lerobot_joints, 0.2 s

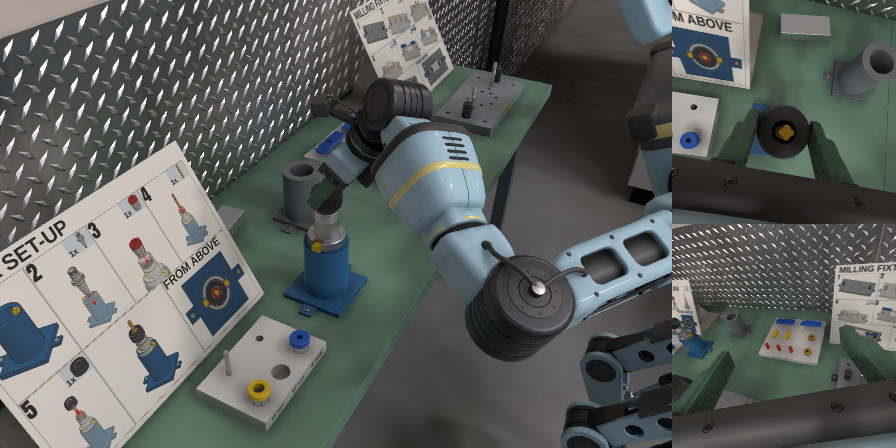R joints 56 101 25 136 -78 57 35, 401 -282 424, 83 38 -40, 41 -91 -1, 110. L joints 108 61 -57 105 -110 88 35, 595 361 205, 54 -2 -84, -5 -100 -1, 49. Torso joints 368. Base. Camera 198 1066 739, 38 -71 -59, -88 -48 1
{"right_j1.pos": 55.9, "right_j2.pos": 100.8, "right_j3.pos": 25.3, "right_j4.pos": 135.7, "right_j5.pos": -77.6, "right_j6.pos": 57.4, "right_j7.pos": 35.4, "right_grip.pos": 100, "left_j1.pos": 108.2, "left_j2.pos": 61.1, "left_j3.pos": -56.8, "left_j4.pos": 104.6, "left_j5.pos": -109.9, "left_j6.pos": 87.6, "left_j7.pos": 35.2, "left_grip.pos": 45, "t1.pos": 367.8, "forward.pos": 0.0, "left.pos": 0.0, "turn_left.pos": 0.0}

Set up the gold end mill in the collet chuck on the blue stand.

{"right_j1.pos": 56.0, "right_j2.pos": 100.7, "right_j3.pos": 25.3, "right_j4.pos": 135.7, "right_j5.pos": -77.6, "right_j6.pos": 57.5, "right_j7.pos": 35.4, "right_grip.pos": 100, "left_j1.pos": 106.9, "left_j2.pos": 61.6, "left_j3.pos": -57.0, "left_j4.pos": 105.4, "left_j5.pos": -110.5, "left_j6.pos": 86.5, "left_j7.pos": 35.7, "left_grip.pos": 36, "t1.pos": 367.8, "forward.pos": 0.1, "left.pos": 0.2, "turn_left.pos": 0.0}
